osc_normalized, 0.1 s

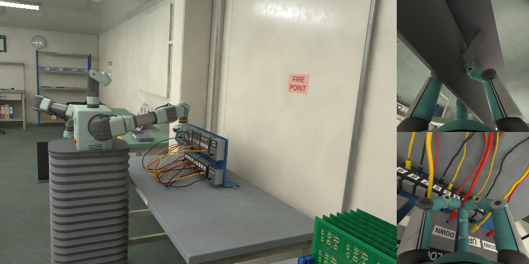R 591 70 186, 9 0 -100, 0 100 0, 3, tips 0 -12 134, 7 6 132, -5 5 133. L -64 677 51, -2 25 -97, 3 -97 -25, 0, tips 0 7 147, 5 -6 146, -4 -6 145. Base. Camera -199 -1840 650, 41 89 -18, 91 -41 6

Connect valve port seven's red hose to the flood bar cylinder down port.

[0.013, -0.002, -0.005, -0.006, 0.004, -0.004, 1.00, 0.000, 0.000, 0.000, 0.000, 0.000, 0.000, 0.000, 0.000, 0.000, 0.000, 0.000, 0.000, 0.000, 0.000, 0.000, 0.19, 0.000, 0.000, 0.000, 0.000, 0.000, 0.000, 0.000, 0.000, 0.000, 0.000, 0.000, 0.000]
